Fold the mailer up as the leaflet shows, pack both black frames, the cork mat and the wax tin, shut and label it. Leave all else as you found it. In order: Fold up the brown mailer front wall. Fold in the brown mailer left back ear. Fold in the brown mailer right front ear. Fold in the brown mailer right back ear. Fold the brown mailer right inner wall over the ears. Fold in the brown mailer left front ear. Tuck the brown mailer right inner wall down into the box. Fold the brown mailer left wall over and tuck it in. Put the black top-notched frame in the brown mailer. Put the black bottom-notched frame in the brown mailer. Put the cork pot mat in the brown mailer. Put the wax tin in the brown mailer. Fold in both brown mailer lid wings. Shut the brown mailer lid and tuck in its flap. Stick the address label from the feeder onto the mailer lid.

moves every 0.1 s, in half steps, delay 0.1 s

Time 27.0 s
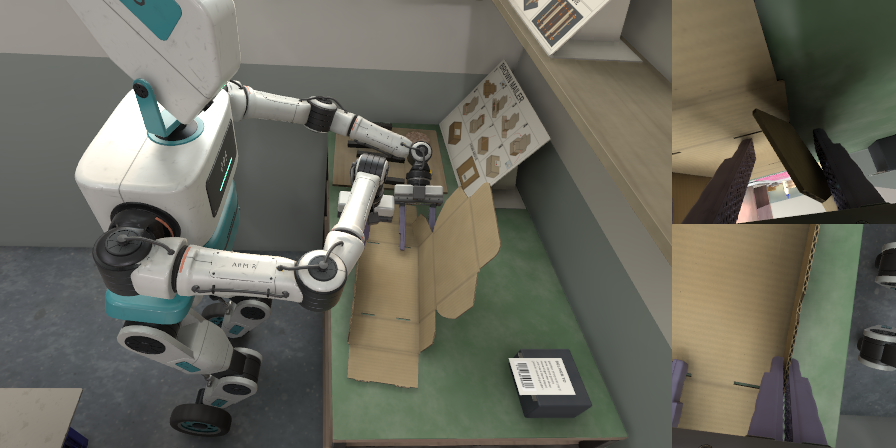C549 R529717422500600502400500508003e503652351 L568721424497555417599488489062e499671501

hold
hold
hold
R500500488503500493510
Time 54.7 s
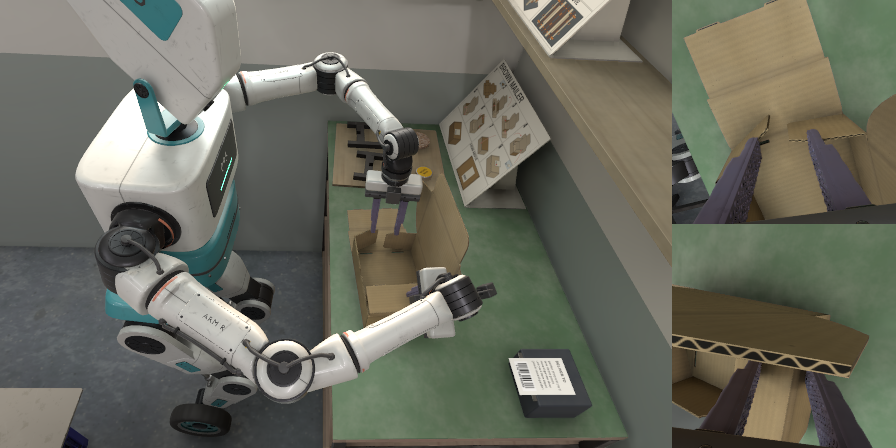C549 R557708372495589545510545411047e492656312 L545708429501600493600499492049e506638498

R501514502463502497496
R499514503453502496500
R500516504456500497500
R501520502463500497500
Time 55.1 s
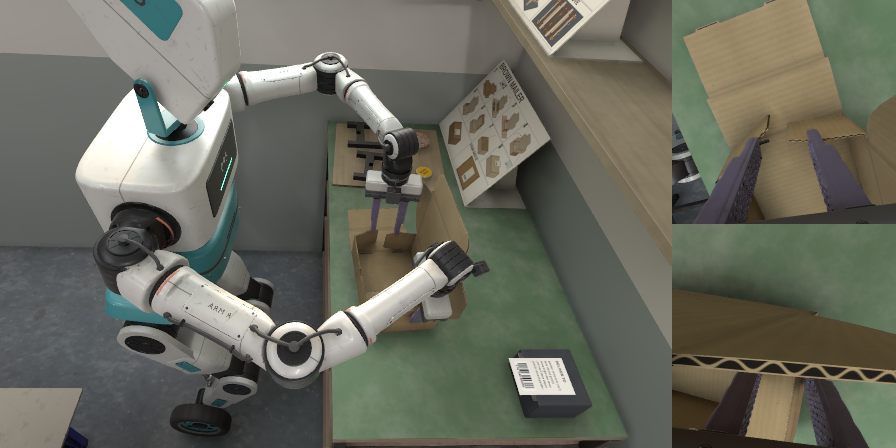C549 R557710372499599515510515402043e497650320 L545708428501600493600499492049e506638497

R503524501473500498500
hold
R502510499498500501500
R500508500500500500497
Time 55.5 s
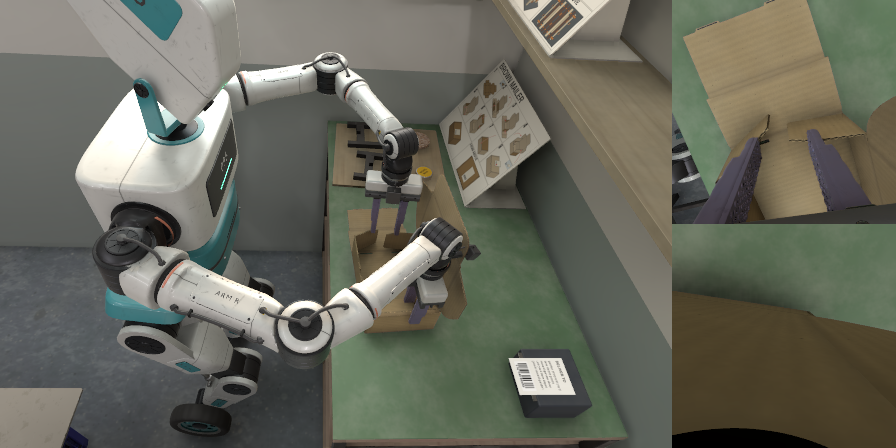C549 R557712372500600502511502401043e499649324 L545708428501600492600499492049e506638498

R500506500500500500496
R503506501501500502509
hold
hold
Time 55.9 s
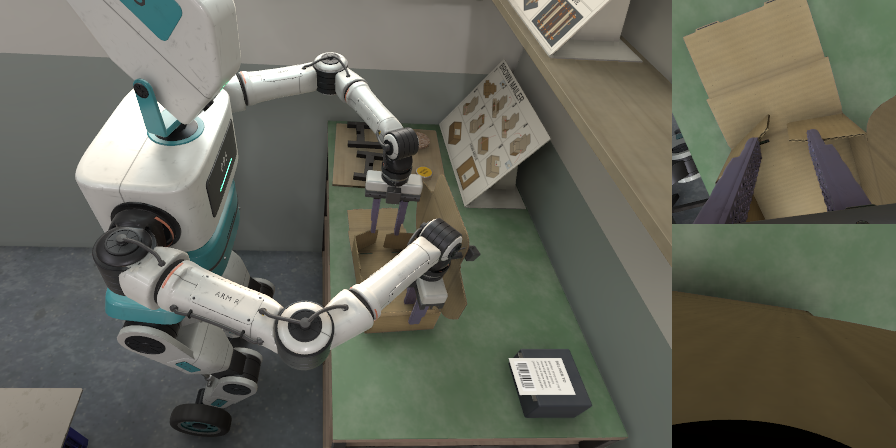C549 R557712372500600502510502401039e498649324 L545708428501600493600498492049e506638498

R500520500498500501500
R501534497496500500500
R502540496
R502538496498500501479
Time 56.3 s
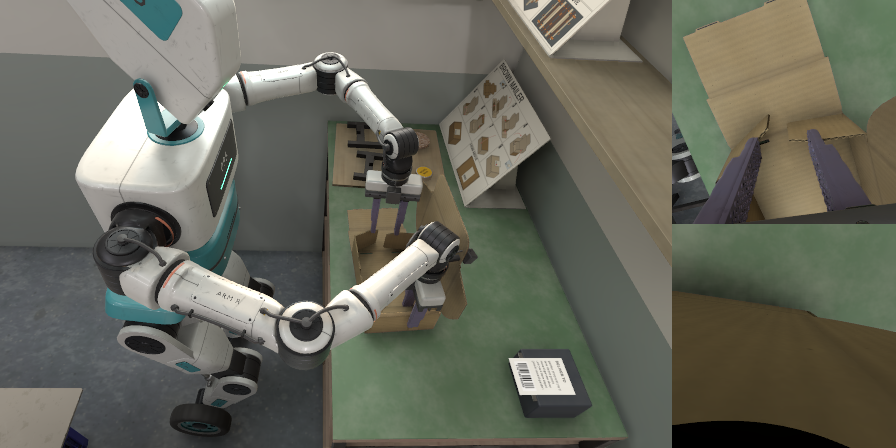C549 R557718372500600500510500401042e499651325 L545708429501600492600499492049e506638498

R504526491
R503512486500500500466
R504504484
R504502488
